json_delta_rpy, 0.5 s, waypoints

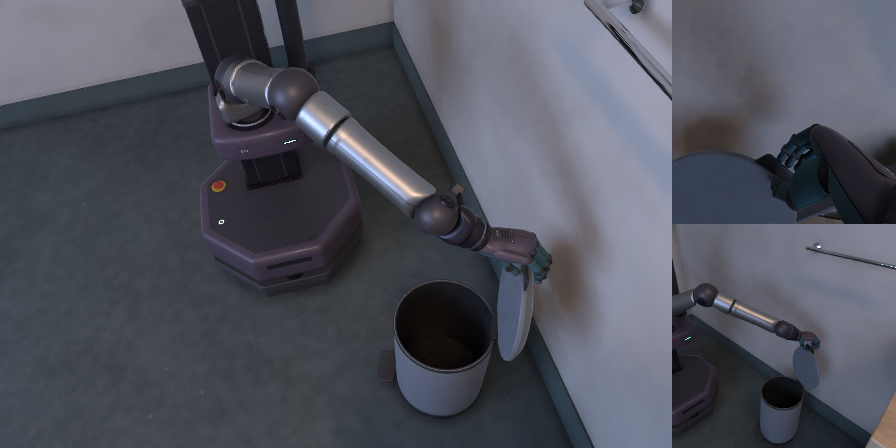R 669 494 612, 23 29 -93, 26 90 35, 23, tips 15 29 124, 21 67 125, 4 67 125, -12 67 122, -27 70 110. Camera 1175 122 1547, -61 3 -79, 19 98 -11

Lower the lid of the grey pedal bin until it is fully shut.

{"arm": {"position": {"x": -19.7, "y": -55.0, "z": -16.2}, "rotation": {"roll": 8.3, "pitch": -0.5, "yaw": -0.6}, "grip": 0.27, "thumb": {"thumb_x": -0.8, "thumb_y": -2.3, "thumb_z": 0.7}, "index": {"index_x": 0.1, "index_y": 1.5, "index_z": 0.1}, "middle": {"middle_x": 0.0, "middle_y": 0.2, "middle_z": 0.3}, "ring": {"ring_x": 0.0, "ring_y": 0.9, "ring_z": 0.0}, "little": {"little_x": 0.0, "little_y": 0.9, "little_z": 0.0}}}
